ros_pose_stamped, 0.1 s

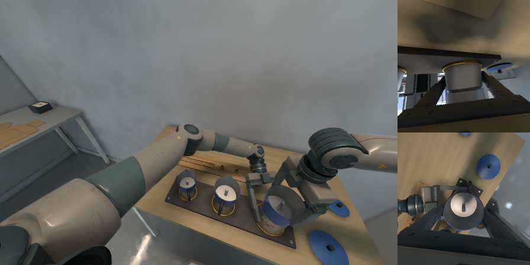R 408 -206 176, 0 0 -100, -96 -28 0, 115. L 410 -205 49, -81 -34 -48, 39 -92 0, 105. Base. Camera 139 20 642, 75 21 -63, 26 -96 0
right_pose: {position: {x: 0.4078, y: -0.2062, z: 0.1763}, orientation: {x: 0.802, y: -0.598, z: 0.001, w: 0.001}}
right_gripper: {position: 0.1150}
left_pose: {position: {x: 0.4101, y: -0.2053, z: 0.0489}, orientation: {x: 0.844, y: 0.171, z: -0.499, w: 0.099}}
left_gripper: {position: 0.1048}
base: {forward: 0.0000, left: 0.0000, turn_left: 0.000}

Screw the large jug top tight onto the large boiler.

right_pose: {position: {x: 0.4077, y: -0.2067, z: 0.1763}, orientation: {x: 0.802, y: -0.598, z: 0.001, w: 0.001}}
right_gripper: {position: 0.1264}
left_pose: {position: {x: 0.4106, y: -0.2052, z: 0.0489}, orientation: {x: 0.844, y: 0.171, z: -0.498, w: 0.100}}
left_gripper: {position: 0.0949}
